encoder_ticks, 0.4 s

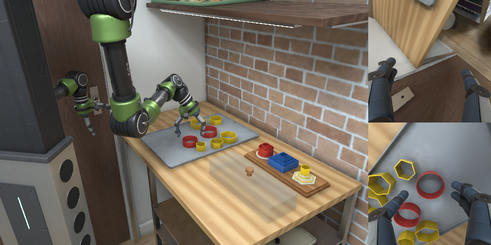R joints 9 -2 101 -38 -87 -107, 452 -349 64, -1 0 -100, -11 99 0, 86, tips 0 -52 146, 12 51 147, -12 51 147. L joints -18 -8 112 4 -108 -3, 458 79 99, 53 -27 -80, -76 26 -60, 126, tips 0 75 145, 12 -74 147, -12 -74 147. Torso joints 769. Base. Camera -713 -603 682, 88 21 -43, 21 -98 -4
2151,2025,3192,1612,1057,827,86,0,-52,146,12,51,147,-12,51,147,1846,1956,3325,2089,824,2009,126,0,75,145,12,-74,147,-12,-74,147,769,0,0,2048

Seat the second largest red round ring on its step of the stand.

2150,2025,3173,1614,1071,839,81,0,-48,146,12,47,147,-12,47,147,1846,1955,3325,2090,824,2009,126,0,75,145,12,-74,147,-12,-74,147,769,0,0,2048
